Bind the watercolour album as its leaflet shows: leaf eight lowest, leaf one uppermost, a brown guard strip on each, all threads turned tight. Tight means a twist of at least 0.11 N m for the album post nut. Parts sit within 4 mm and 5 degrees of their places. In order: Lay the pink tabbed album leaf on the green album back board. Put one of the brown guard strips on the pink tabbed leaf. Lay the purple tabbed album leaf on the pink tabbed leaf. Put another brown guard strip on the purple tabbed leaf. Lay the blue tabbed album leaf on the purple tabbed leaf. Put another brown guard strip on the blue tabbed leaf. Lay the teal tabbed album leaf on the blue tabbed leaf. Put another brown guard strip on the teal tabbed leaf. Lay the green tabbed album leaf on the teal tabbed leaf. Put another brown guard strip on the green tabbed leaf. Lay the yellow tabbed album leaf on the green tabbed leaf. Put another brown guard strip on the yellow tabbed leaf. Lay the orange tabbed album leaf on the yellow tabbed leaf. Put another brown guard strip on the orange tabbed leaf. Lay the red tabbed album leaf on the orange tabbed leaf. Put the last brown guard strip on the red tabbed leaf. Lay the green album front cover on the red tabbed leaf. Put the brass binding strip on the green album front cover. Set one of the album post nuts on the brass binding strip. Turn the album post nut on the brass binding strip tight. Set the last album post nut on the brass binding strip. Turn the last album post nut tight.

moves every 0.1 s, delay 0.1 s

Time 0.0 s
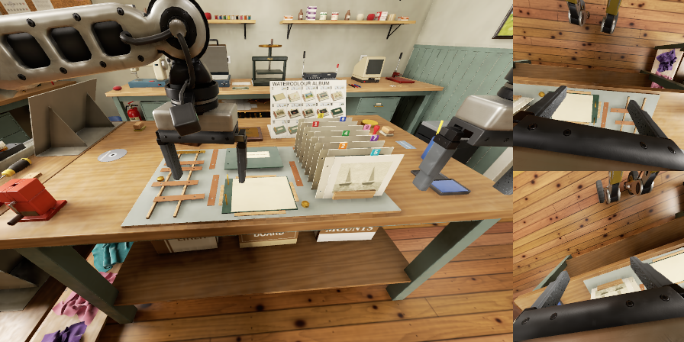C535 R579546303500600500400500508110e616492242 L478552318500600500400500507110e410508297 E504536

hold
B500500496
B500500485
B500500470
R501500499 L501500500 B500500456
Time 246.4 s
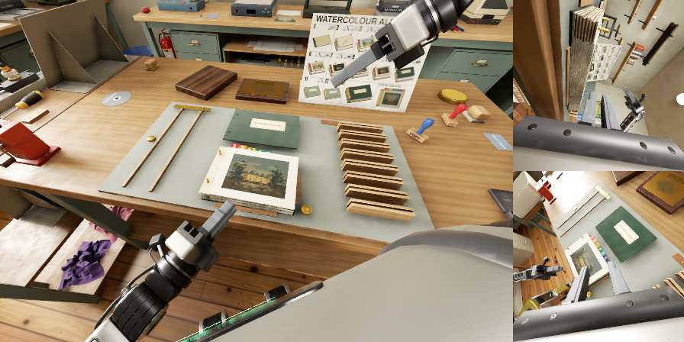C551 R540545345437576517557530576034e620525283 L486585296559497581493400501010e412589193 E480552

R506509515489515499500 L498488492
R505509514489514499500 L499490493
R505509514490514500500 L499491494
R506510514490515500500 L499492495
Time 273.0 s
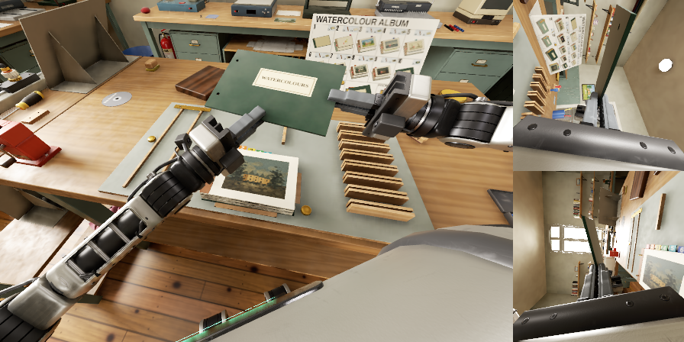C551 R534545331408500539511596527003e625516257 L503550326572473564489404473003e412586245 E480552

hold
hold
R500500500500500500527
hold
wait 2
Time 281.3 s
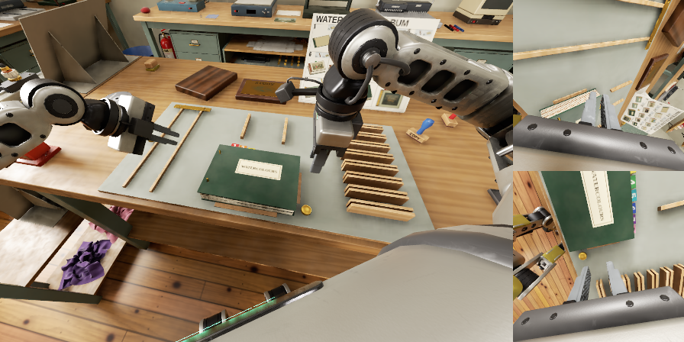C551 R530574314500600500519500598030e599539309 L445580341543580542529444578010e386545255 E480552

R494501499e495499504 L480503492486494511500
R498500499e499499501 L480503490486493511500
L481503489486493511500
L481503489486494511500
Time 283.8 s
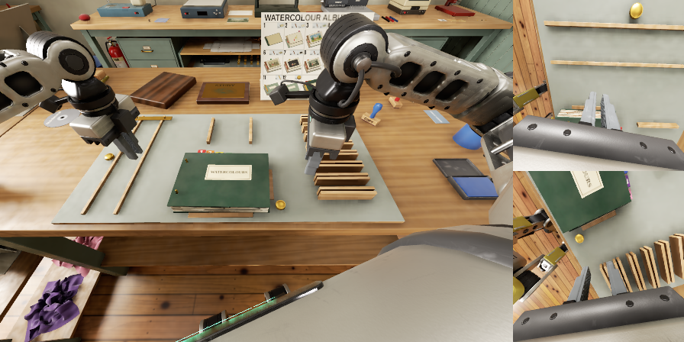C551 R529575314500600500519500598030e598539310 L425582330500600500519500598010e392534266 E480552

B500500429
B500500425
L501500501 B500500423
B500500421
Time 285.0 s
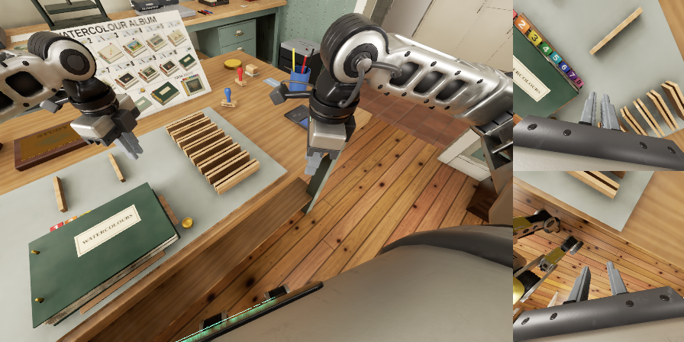C551 R529575314500600500519500598030e598539310 L425583330500600500519500598010e392534266 E480552

B500500444
B500500451
L499500499 B500500459
B500500466
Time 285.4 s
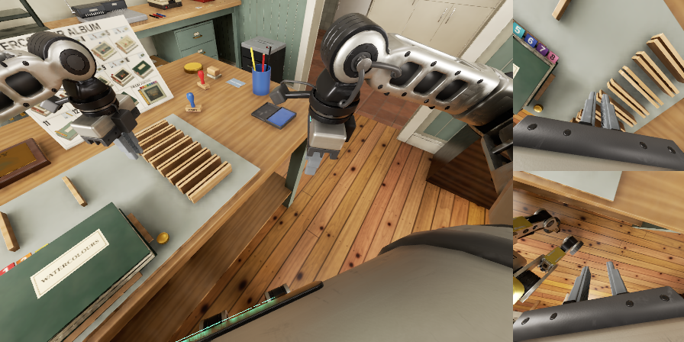C551 R529575314500600500519500598030e598539310 L425582330500600500519500598010e392534266 E480552

R499500500 B500500474
B500500482
L499500500 B500500491
hold
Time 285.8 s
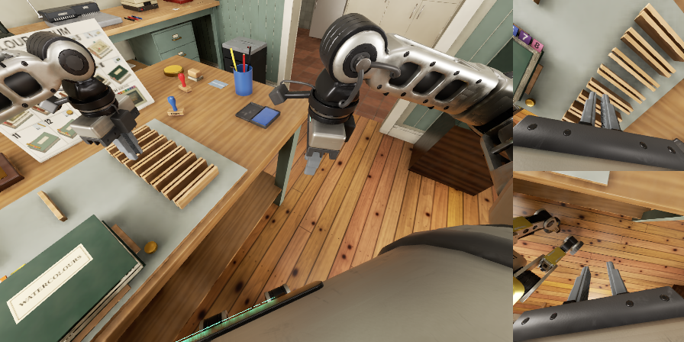C551 R529575314500600500519500598030e598539310 L425582329500600500519500598010e392534266 E480552

R499500500
hold
hold
hold
E508500
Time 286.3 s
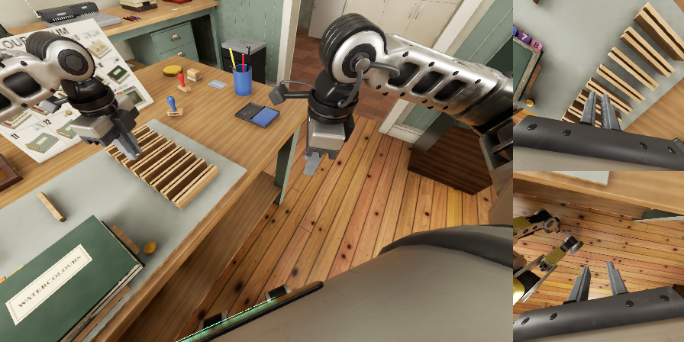C551 R528575314500600500519500598030e598539310 L425582329500600500519500598010e392534266 E480552

E530500
E561500
E595500
E621500
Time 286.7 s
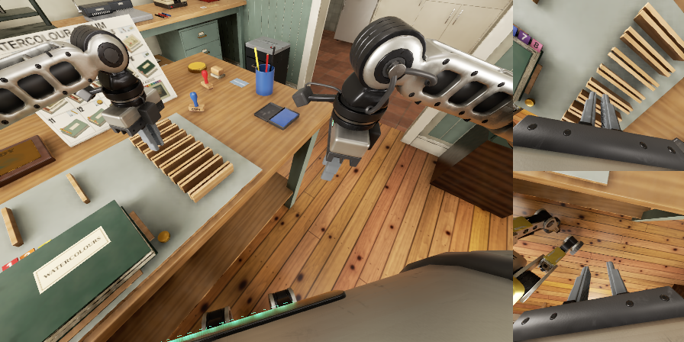C551 R550575303500600500546500589030e616539279 L455582347500600500546500589010e406534295 E496552

E635500
E636500
E623500
E596500
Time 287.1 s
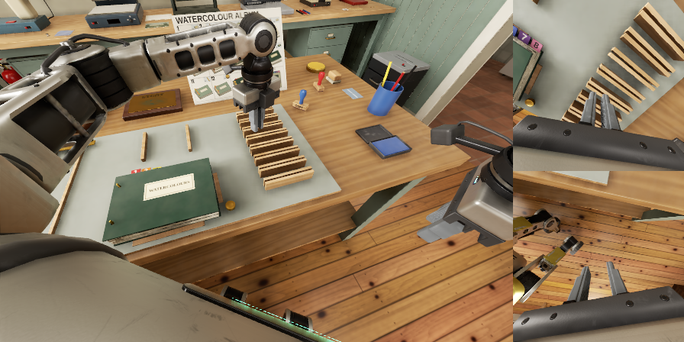C551 R579575268500600500584500554030e624539216 L517582354500600500584500555010e449534333 E526552

E561500
hold
hold
hold
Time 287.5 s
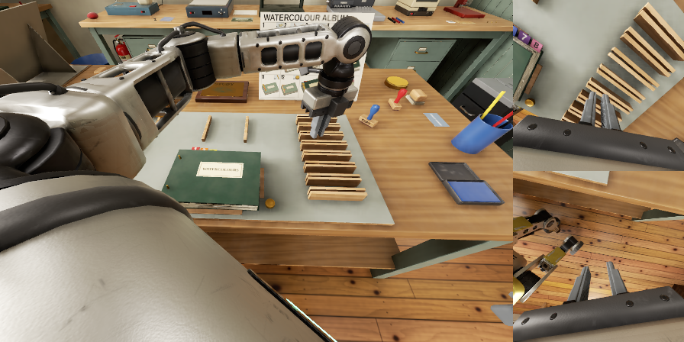C551 R585575251500600500593500536030e618539190 L543582347500600500593500536010e471534341 E538552

hold
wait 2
L488500505500497501520
L475501510501494501500
L463502514502492502500
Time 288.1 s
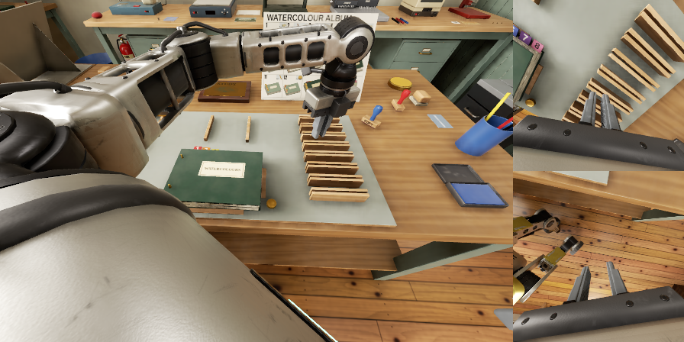C551 R585575251500600500593500536030e618539190 L539582349499600500592501539030e466534342 E538552

L456502517502490503500
L452501518502489503500
L450502519502488503500
L450502519501488503500
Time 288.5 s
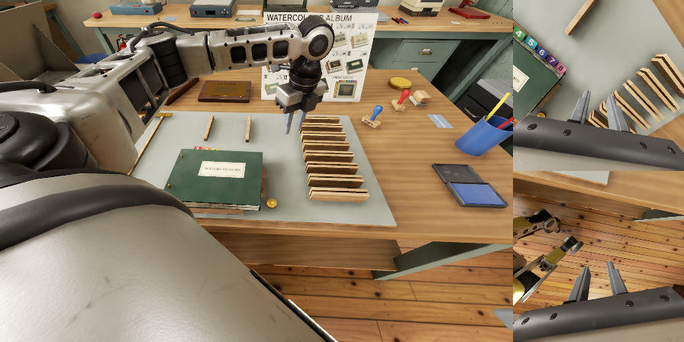C551 R585575251500600500593500536030e618539190 L517583357495600503584502555030e449534342 E538552

L450502519501489503500e461495493
L450502519502489503500e462494491
L451501519502488503500e466495490
L451502519502488503500
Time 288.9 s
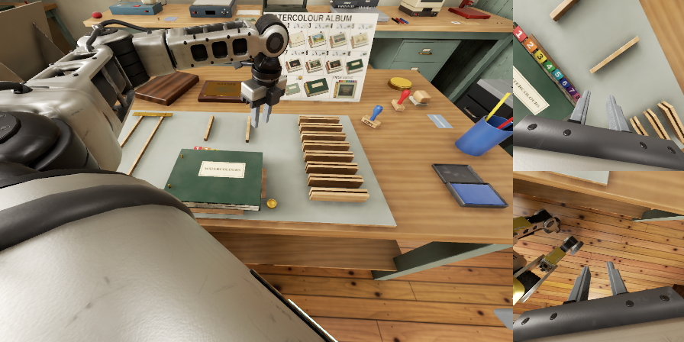C551 R585575251500600500593500536030e618539190 L495584366490599504573504569030e432532338 E538552

L450502519502488503500
L450502519502489503500
L450501519502489503500
L450501519502488503500
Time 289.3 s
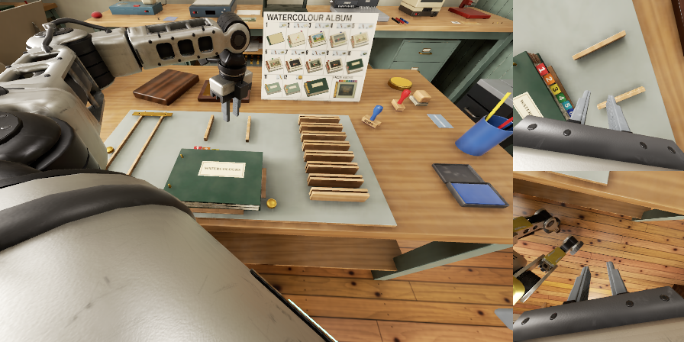C551 R585575251500600500593500536030e618539190 L472585374485599505559505581030e420531332 E538552

L450502519502488503500
L451502519502488503500
L451502518502489503500
L450502518502489504500
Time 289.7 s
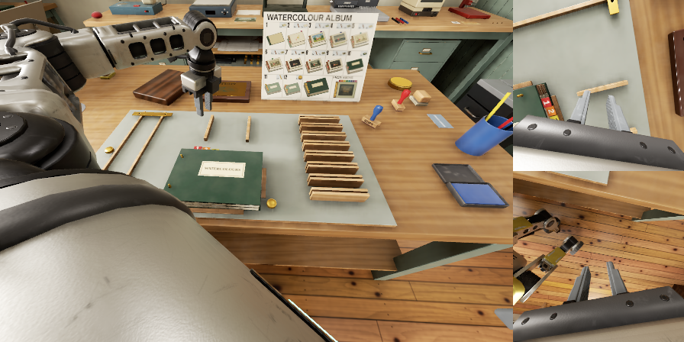C551 R585575251500600500593500536030e618539190 L450586383480598505543504590030e412530327 E538552

L450502519502488504500
L450501519503488503500
L450501519503489503500
L450501518502489503500
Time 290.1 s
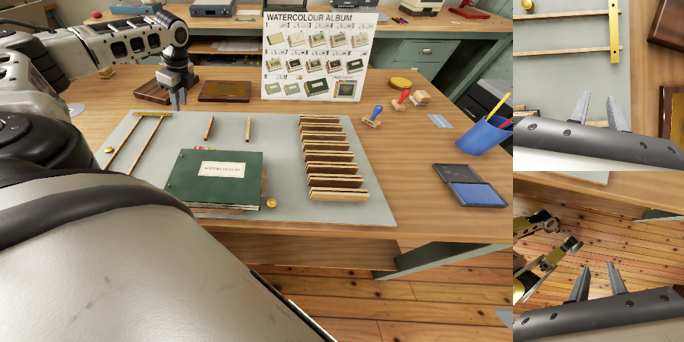C551 R585575251500600500593500536030e618539190 L427586391475597504526503596030e409529325 E538552

L452502518502489503500
L455502518502489503500
L459504516502490503500e508499507
L469511512502493502500
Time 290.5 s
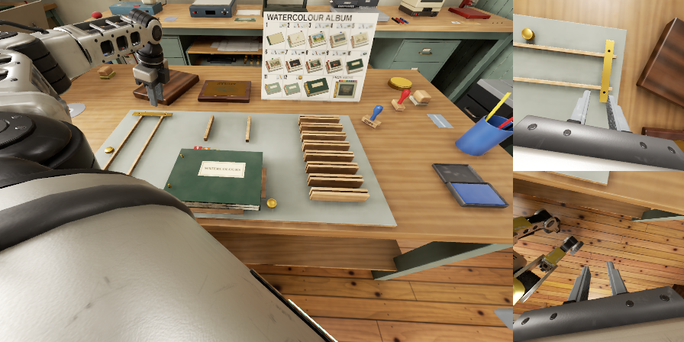C551 R585575251500600500593500536030e618539190 L407588399470596501510502600030e412530327 E538552

L479517508502495501500
L490520504
L497517502
L501510500
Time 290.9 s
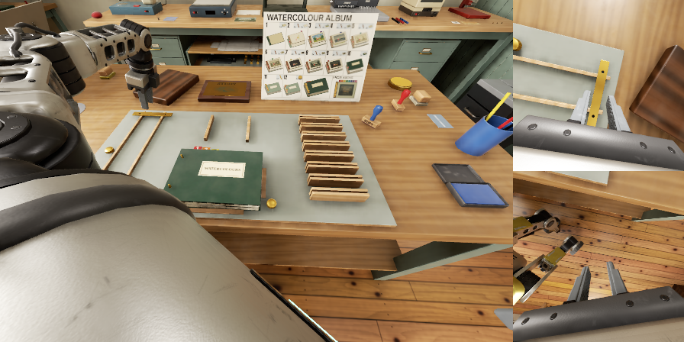C551 R585575251500600500593500536030e618539190 L401595401470595501505500600030e415532329 E538552

hold
hold
hold
hold
hold
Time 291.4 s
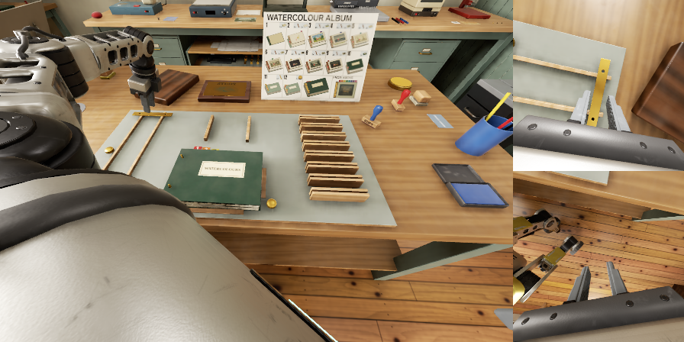C551 R585575251500600500593500536030e618539190 L401596401469595502505500600030e414532329 E538552

hold
L500504501
L500509501500499501500
L500512500
L500511500
L500510500
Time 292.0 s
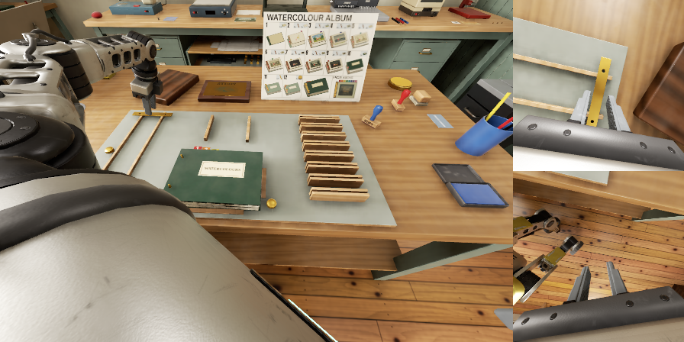C551 R585575251500600500593500536030e618539190 L401601401469595501504500600030e416534330 E538552

L500508500
L500504500
hold
L500500500
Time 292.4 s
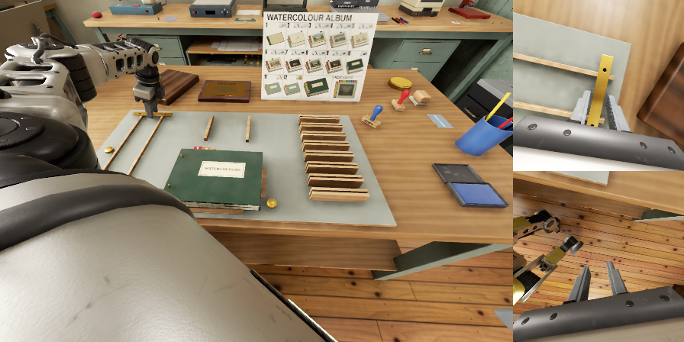C551 R585575251500600500593500536030e618539190 L401603401469595501504500600030e416535330 E538552

hold
hold
L500500500500500500470
hold
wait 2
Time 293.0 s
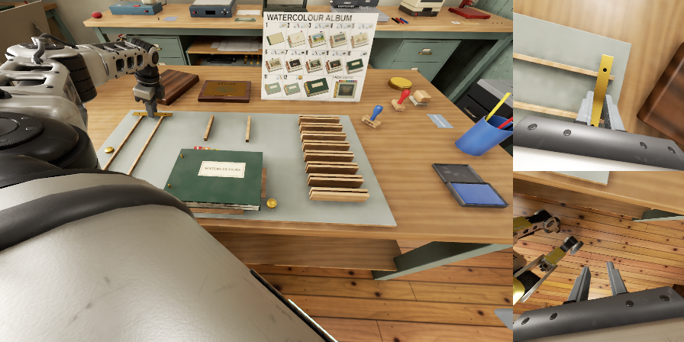C551 R585575251500600500593500536030e618539190 L401603401469595501504500600019e416535330 E538552

L500499500
L500491500
L501481499500499500500
L505474492500496500500
L510472484500491500500
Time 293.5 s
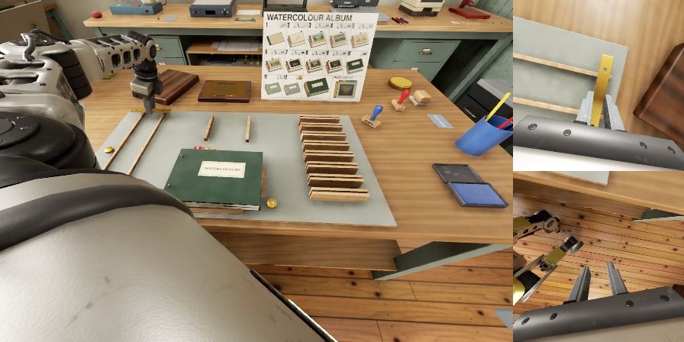C551 R585575251500600500593500536030e618539190 L402596400469595501502500600019e414532328 E538552

L515481477500486500500
L519492471499483500500
L521497468499482500500
L521497468500481500500
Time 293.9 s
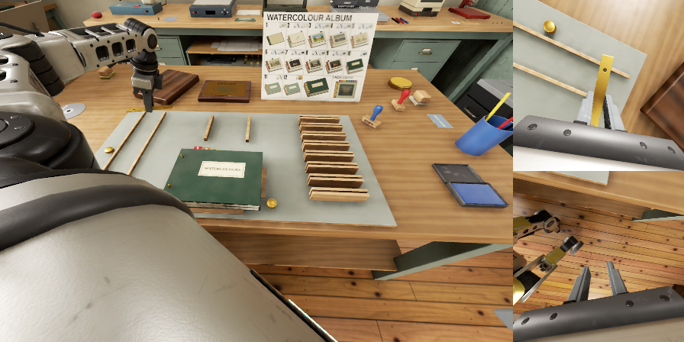C551 R585575251500600500593500536030e618539190 L411590386469595492474500597019e407529323 E538552

L521497468500481499500
L521498468499481499500
L521498468499481500500
L521497468499481500500
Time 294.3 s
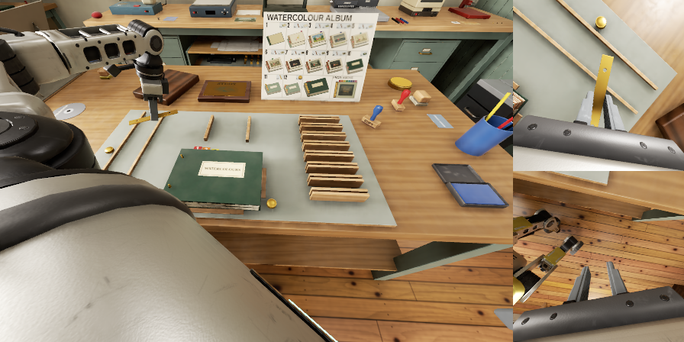C551 R585575251500600500593500536030e618539190 L419589374472595485451499587019e402527318 E538552

L522497468499481500500
L522498468500481499500
L522498469500481499500
L521497469499481500500
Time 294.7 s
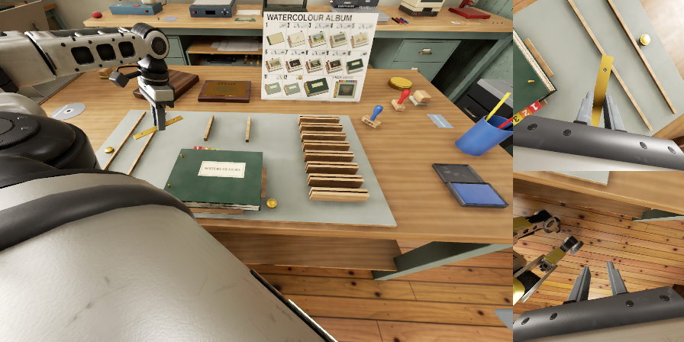C551 R585575251500600500593500536030e618539190 L429588360478595478428499570019e399526314 E538552

L522497469499481500500
L522497469499481500500
L522497469500481500500
L522497469500481500500
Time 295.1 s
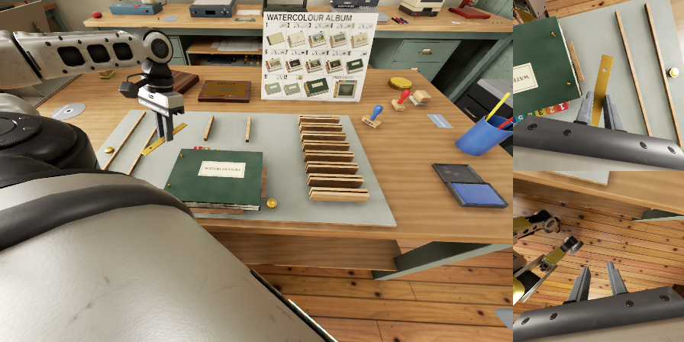C551 R585575251500600500593500536030e618539190 L439586344486595472410499543019e396524310 E538552

L521496469499481499500e493500491
L521496470499482499500e494502491
L520497472500483500500
L518499475500484500500
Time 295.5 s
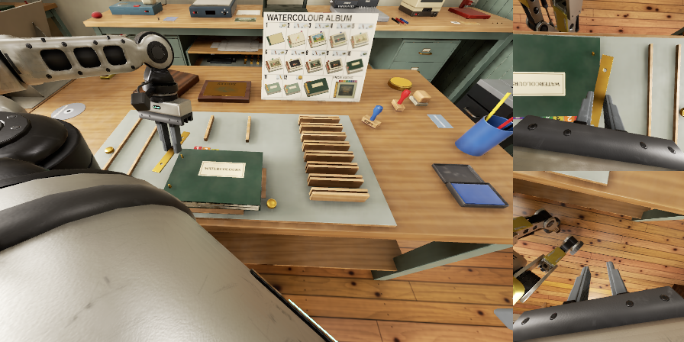C551 R585575251500600500593500536030e618539190 L447585332493595469402500521019e394524307 E538552

L515504480500487500500
L511509485500490500500
L506513491
L503513497500498500500
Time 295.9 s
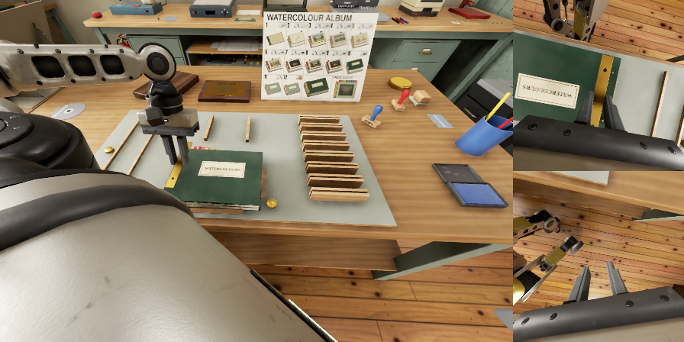C551 R585575251500600500593500536030e618539190 L452589325498595469400500506019e393523305 E538552

L501508499
hold
hold
hold
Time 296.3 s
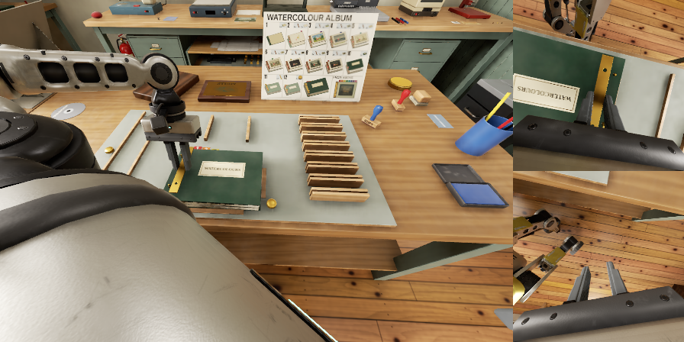C551 R585575251500600500593500536030e618539190 L453590325498595469400499505019e393523306 E538552

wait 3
L499500501
L497500501499500500500
L495500501
L494500501
L494500501
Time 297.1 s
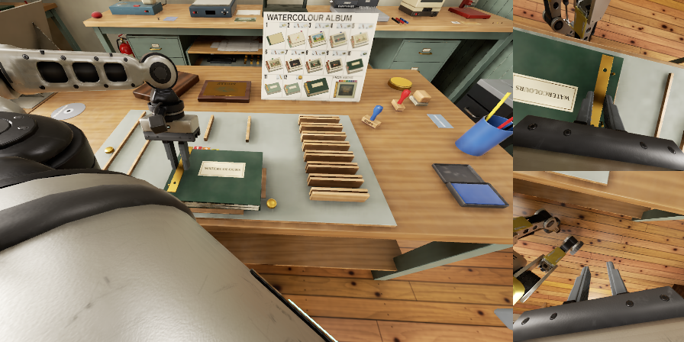C551 R585575251500600500593500536030e618539190 L451590326498595468400500505019e393523305 E538552

L495501501499500499500
L495501501
L495500501
L495501501
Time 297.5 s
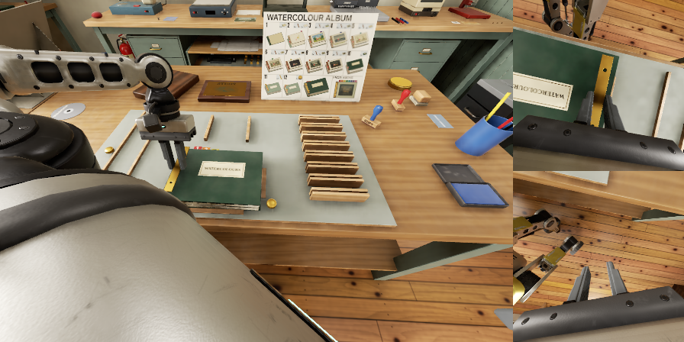C551 R585575251500600500593500536030e618539190 L448591326499594467400501505019e392523303 E538552

L496502501499500500500
L497503501
L499504501
L500505500
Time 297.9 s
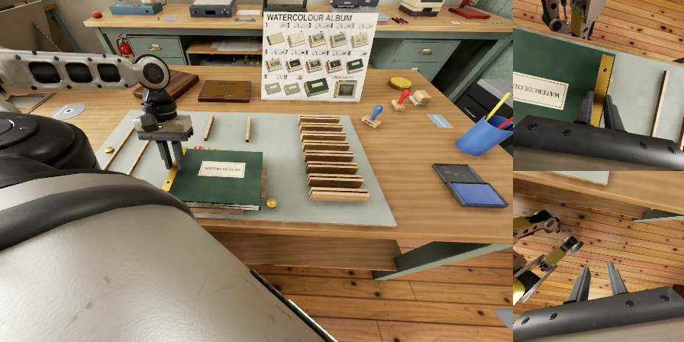C551 R585575251500600500593500536030e618539190 L447592327499594467400501505019e392522303 E538552

L500507500
L500507500
L500500501500500500500
hold
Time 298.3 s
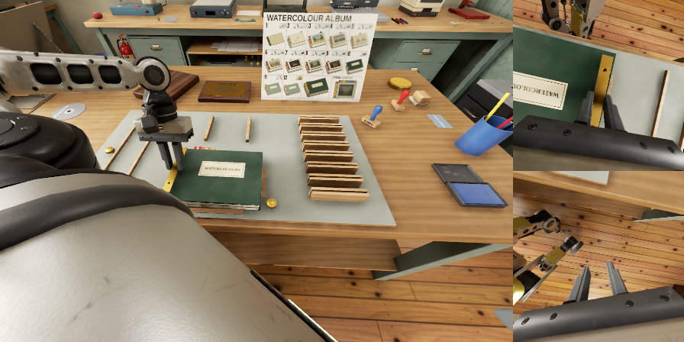C551 R585575251500600500593500536030e618539190 L447592327499594467400501505019e392522303 E538552

hold
hold
hold
hold
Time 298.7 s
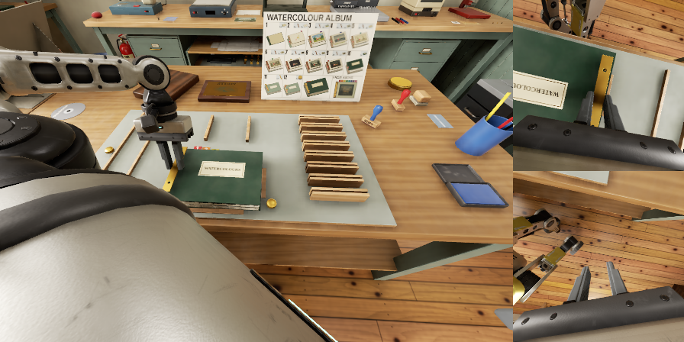C551 R585575251500600500593500536030e618539190 L447592327499594467400501505019e392522303 E538552

L504496499
L508492499
L512495499
L513500498500500501500
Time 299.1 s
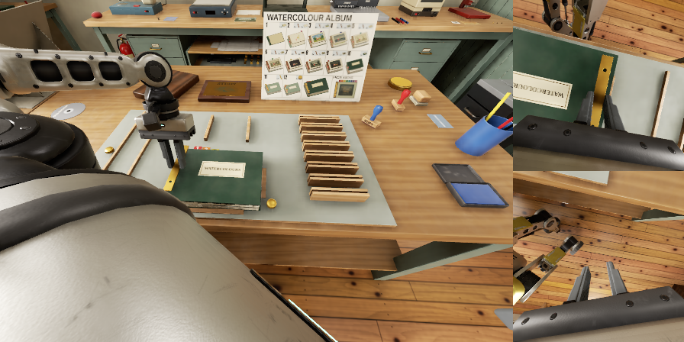C551 R585575251500600500593500536030e618539190 L451590326499594467400500505019e393523305 E538552

L508501499
hold
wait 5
L499500500
L497500500
